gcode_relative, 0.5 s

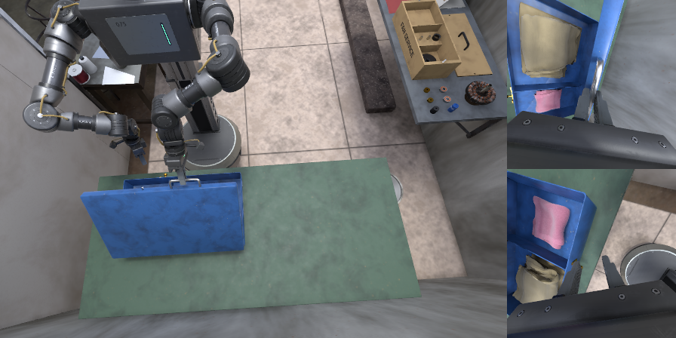R 443 -181 168, 34 -5 -94, -81 -52 -27, 39. L 651 101 421, 60 -2 -80, 80 -1 60, 10. Base. Camera 952 372 1333, -34 0 -94, 7 100 -3

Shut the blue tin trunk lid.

T1 G91 G1 X-2.5 Y22.8 Z-14.9 A-7.8 B-3.3 C19.3 S39.0
T2 G91 G1 X-56.7 Y1.3 Z-52.2 A-0.2 B-1.0 C-0.3 S7.0
